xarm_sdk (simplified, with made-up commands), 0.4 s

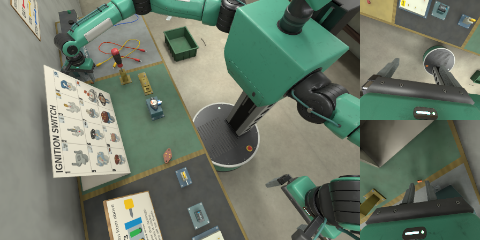R 728 -439 39, 0 0 -100, 84 -54 0, 29. L 372 422 255, 0 0 -100, 0 -100 0, 110. Base. Camera 631 279 765, -24 -37 -90, -87 49 3
right.set_servo_cartesian([728.3, -439.3, 38.6, 179.9, -0.1, 57.5])
right.set_gripper_position(222)
left.set_servo_cartesian([371.8, 421.8, 255.2, 180.0, 0.1, 0.0])
left.set_gripper_position(850)
base.move(0.0, 0.0, 0.0)

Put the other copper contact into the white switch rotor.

right.set_servo_cartesian([728.5, -438.8, 19.2, 179.9, -0.2, 58.0])
left.set_servo_cartesian([371.8, 421.8, 254.9, 180.0, 0.1, 0.0])
base.move(0.0, -0.2, 0.0)
